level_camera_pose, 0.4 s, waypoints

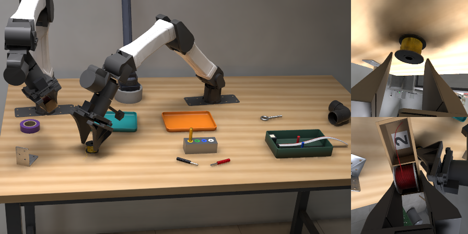R -315 781 1524, 48 87 8, 73 -45 52, 32. L -196 901 1517, -40 81 -43, 75 1 -66, 52. Camera 933, 3 46 89, 100 -7 0
R421695631548587508573455552032 L451725629460581457575501434052

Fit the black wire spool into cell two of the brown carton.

R421695631548587508573455552030 L451726629460581457575502434052
